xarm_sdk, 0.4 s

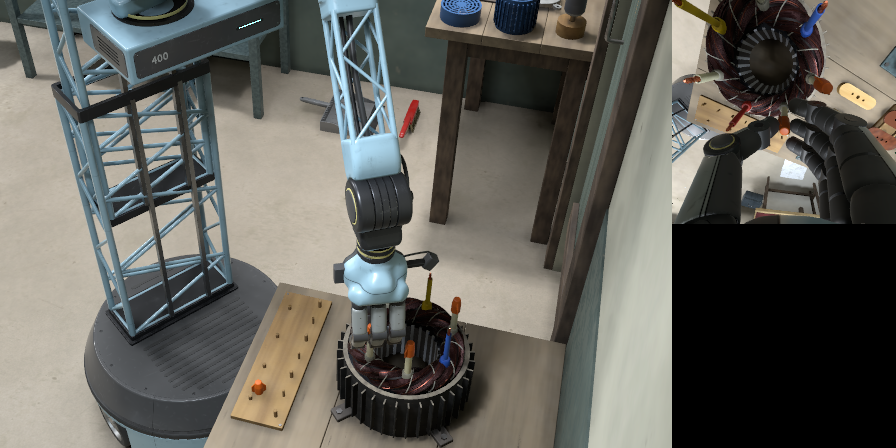R 781 -37 1027, 0 -1 -100, 87 -49 1, 12, tips 0 -18 176, 30 14 177, 0 17 178, -30 15 177. Base. Camera 1483 -677 2140, -57 46 -68, 62 78 1
arm.set_servo_cartesian([781.2, -37.0, 1026.7, 179.7, 0.2, 60.4])
arm.set_gripper_position(68)
arm.move_thumb(0.0, -18.1, 176.0)
arm.move_index(30.3, 14.2, 177.3)
arm.move_middle(0.0, 17.5, 178.1)
arm.move_ring(-30.3, 14.7, 177.2)
base.move(0.0, 0.0, 0.0)

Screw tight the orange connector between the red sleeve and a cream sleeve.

arm.set_servo_cartesian([782.4, -37.7, 1027.0, 179.8, 0.2, 39.1])
arm.set_gripper_position(0)
arm.move_thumb(0.0, -6.3, 170.7)
arm.move_index(30.3, 11.0, 176.0)
arm.move_middle(0.0, 10.4, 176.1)
arm.move_ring(-30.3, 10.1, 176.0)
base.move(0.1, 0.0, 0.0)
